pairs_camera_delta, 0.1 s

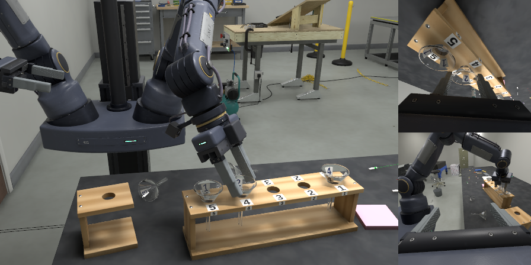R -342 -121 842, 97 17 18, 10 37 -92, 110. L 81 94 686, 44 89 11, 50 -35 80, 53. Camera 485, -1 -92 -40

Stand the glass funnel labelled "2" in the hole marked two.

R: position x=+0 y=+0 z=+0 rotation rx=-0.1 ry=+0.0 rz=+0.0 | L: position x=-1 y=-25 z=-11 rotation rx=-0.1 ry=+0.0 rz=+0.0 grip=-6
